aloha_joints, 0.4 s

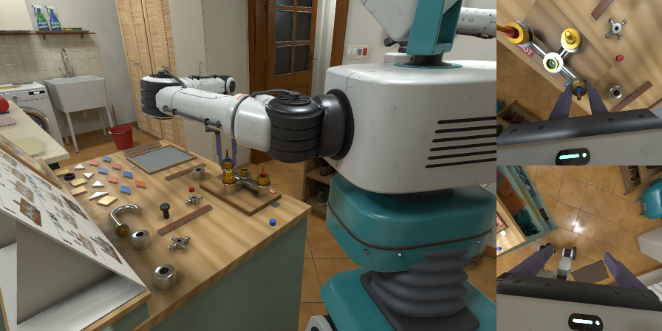R joints 128 50 -102 111 -61 97 -120, 384 -216 260, 0 0 -100, 0 -100 0, 128. L joints 97 49 -100 85 95 -85 -149, 524 303 80, 0 0 -100, 8 100 0, 36. Torso joints 367. Base. Camera -369 388 481, 89 -16 -42, -18 -98 -2
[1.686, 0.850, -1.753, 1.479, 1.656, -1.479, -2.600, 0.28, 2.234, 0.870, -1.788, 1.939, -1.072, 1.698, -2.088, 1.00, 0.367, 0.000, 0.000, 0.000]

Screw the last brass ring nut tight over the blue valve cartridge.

[1.679, 0.850, -1.741, 1.477, 1.652, -1.485, -2.883, 0.36, 2.235, 0.870, -1.788, 1.938, -1.071, 1.699, -2.088, 1.00, 0.367, 0.000, 0.000, 0.001]
